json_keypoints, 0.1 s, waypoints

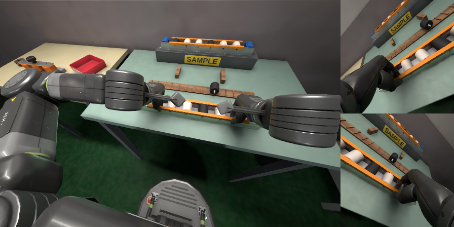R 415 -130 46, 7 1 -100, 100 0 7, 0, tips 15 37 124, 16 57 125, 6 45 63, -10 43 56, -22 41 51. L 416 135 47, 7 0 -100, -100 0 -7, 0, tips 15 -35 124, 16 -55 126, 7 -45 63, -10 -43 56, -22 -42 51. Base. Camera 161 19 388, 55 17 -82, 23 -97 -4
{"right": {"points": [406.7, -130.9, 165.7, 405.3, -129.8, 45.3, 425.3, -129.8, 46.7], "thumb": [15.1, 37.3, 124.2], "index": [16.1, 57.3, 125.3], "middle": [6.3, 44.8, 62.9], "ring": [-9.9, 43.4, 55.6], "little": [-21.6, 41.4, 50.8]}, "left": {"points": [407.7, 135.0, 166.9, 406.4, 134.9, 46.5, 426.4, 135.0, 47.9], "thumb": [15.2, -35.3, 123.7], "index": [16.1, -55.2, 125.6], "middle": [6.8, -44.7, 63.0], "ring": [-10.4, -42.7, 55.9], "little": [-22.0, -42.1, 51.3]}, "base": [0.0, 0.0, 0.000]}

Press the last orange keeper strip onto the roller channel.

{"right": {"points": [405.9, -129.1, 165.0, 404.4, -129.2, 44.6, 424.3, -129.1, 46.0], "thumb": [19.1, 66.1, 110.9], "index": [21.1, 30.5, 112.0], "middle": [6.2, 44.8, 62.7], "ring": [-10.1, 43.7, 55.4], "little": [-20.9, 40.5, 51.7]}, "left": {"points": [406.9, 134.5, 167.3, 406.0, 134.5, 46.9, 426.4, 134.5, 48.4], "thumb": [19.6, -63.1, 110.9], "index": [22.0, -26.7, 110.7], "middle": [6.8, -44.8, 63.0], "ring": [-9.7, -42.2, 56.4], "little": [-21.3, -41.2, 51.8]}, "base": [-0.2, 0.3, 0.000]}
